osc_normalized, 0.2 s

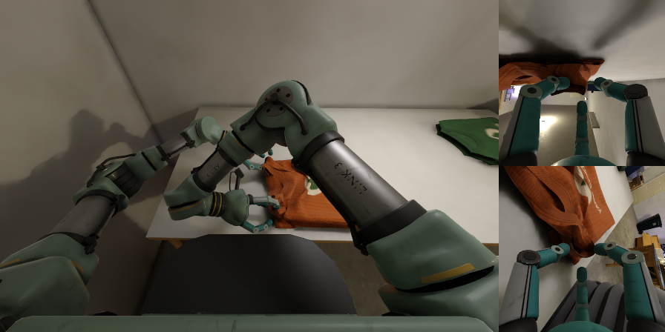R 338 -56 862, 15 -85 -51, -85 -37 37, 44, tips 0 -30 147, 26 15 147, -26 15 147. L 556 -55 862, -3 -86 -51, 86 24 -44, 44, tips 0 30 147, 26 -15 147, -26 -15 147. Base. Head 0 48. Camera 105 2 1319, 67 0 -75, 0 -100 0

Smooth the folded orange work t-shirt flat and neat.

[-0.002, 0.113, 0.042, 0.006, 0.000, -0.007, 0.38, 0.000, 0.000, 0.000, 0.000, 0.000, 0.000, 0.000, 0.000, 0.000, -0.001, 0.111, 0.041, 0.006, 0.000, 0.001, 0.38, 0.000, 0.000, 0.000, 0.000, 0.000, 0.000, 0.000, 0.000, 0.000, 0.000, 0.000, 0.000, 0.000, 0.000]
